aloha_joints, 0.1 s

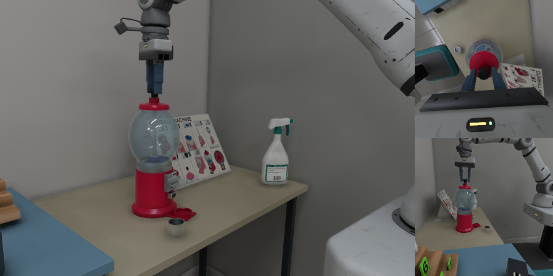R joints -10 40 64 1 77 -71, 702 120 332, 0 1 -100, 99 -16 -1, 34. Torso joints 377. Camera -30 579 372, 73 -65 -19, -66 -75 3
[-0.180, 0.692, 1.109, 0.015, 1.341, -1.232, 0.31, 0.377]

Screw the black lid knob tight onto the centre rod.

[-0.179, 0.692, 1.111, 0.013, 1.341, -1.755, 0.31, 0.377]
